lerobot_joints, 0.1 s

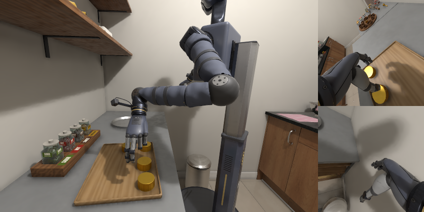R joints 102 85 -129 125 39 -44 63, 441 -360 222, 0 0 -100, 100 0 0, 96, tips 15 -12 123, 21 106 124, 4 106 125, -13 107 122, -28 104 102. L joints -49 32 33 121 14 -104 121, 124 550 109, 1 0 -100, 63 -77 1, 76, tips 15 -1 125, 24 -92 126, 7 -92 126, -10 -40 66, -21 -39 59. Torso joints 882. Base. Camera -249 866 395, 61 -76 -22, -78 -63 2
{"right_j1.pos": 102.4, "right_j2.pos": 85.5, "right_j3.pos": -129.2, "right_j4.pos": 125.0, "right_j5.pos": 39.4, "right_j6.pos": -44.1, "right_j7.pos": 62.9, "right_grip.pos": 100, "right_thumb_x.pos": 15.0, "right_thumb_y.pos": -12.0, "right_thumb_z.pos": 123.1, "right_index_x.pos": 21.1, "right_index_y.pos": 105.6, "right_index_z.pos": 124.2, "right_middle_x.pos": 4.0, "right_middle_y.pos": 106.3, "right_middle_z.pos": 125.3, "right_ring_x.pos": -12.5, "right_ring_y.pos": 106.7, "right_ring_z.pos": 121.6, "right_little_x.pos": -28.1, "right_little_y.pos": 104.4, "right_little_z.pos": 102.2, "left_j1.pos": -49.2, "left_j2.pos": 32.3, "left_j3.pos": 32.5, "left_j4.pos": 120.9, "left_j5.pos": 13.6, "left_j6.pos": -103.6, "left_j7.pos": 120.7, "left_grip.pos": 79, "left_thumb_x.pos": 15.5, "left_thumb_y.pos": -1.4, "left_thumb_z.pos": 124.5, "left_index_x.pos": 23.9, "left_index_y.pos": -91.8, "left_index_z.pos": 125.6, "left_middle_x.pos": 6.7, "left_middle_y.pos": -92.2, "left_middle_z.pos": 125.7, "left_ring_x.pos": -10.2, "left_ring_y.pos": -40.3, "left_ring_z.pos": 65.8, "left_little_x.pos": -21.2, "left_little_y.pos": -38.9, "left_little_z.pos": 59.4, "t1.pos": 882.0, "forward.pos": 0.0, "left.pos": 0.0, "turn_left.pos": 0.0}

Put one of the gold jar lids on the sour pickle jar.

{"right_j1.pos": 102.3, "right_j2.pos": 85.3, "right_j3.pos": -129.2, "right_j4.pos": 125.0, "right_j5.pos": 39.2, "right_j6.pos": -44.1, "right_j7.pos": 63.1, "right_grip.pos": 100, "right_thumb_x.pos": 14.9, "right_thumb_y.pos": -12.0, "right_thumb_z.pos": 123.1, "right_index_x.pos": 21.1, "right_index_y.pos": 105.6, "right_index_z.pos": 124.3, "right_middle_x.pos": 3.9, "right_middle_y.pos": 106.3, "right_middle_z.pos": 125.3, "right_ring_x.pos": -12.6, "right_ring_y.pos": 106.7, "right_ring_z.pos": 121.6, "right_little_x.pos": -28.2, "right_little_y.pos": 104.3, "right_little_z.pos": 102.2, "left_j1.pos": -53.7, "left_j2.pos": 27.5, "left_j3.pos": 34.1, "left_j4.pos": 119.1, "left_j5.pos": 12.1, "left_j6.pos": -98.6, "left_j7.pos": 121.8, "left_grip.pos": 79, "left_thumb_x.pos": 15.5, "left_thumb_y.pos": -1.4, "left_thumb_z.pos": 124.5, "left_index_x.pos": 23.8, "left_index_y.pos": -91.3, "left_index_z.pos": 125.6, "left_middle_x.pos": 6.7, "left_middle_y.pos": -92.4, "left_middle_z.pos": 125.7, "left_ring_x.pos": -10.3, "left_ring_y.pos": -40.2, "left_ring_z.pos": 65.9, "left_little_x.pos": -20.9, "left_little_y.pos": -38.9, "left_little_z.pos": 59.5, "t1.pos": 882.4, "forward.pos": 0.0, "left.pos": 0.0, "turn_left.pos": 0.0}
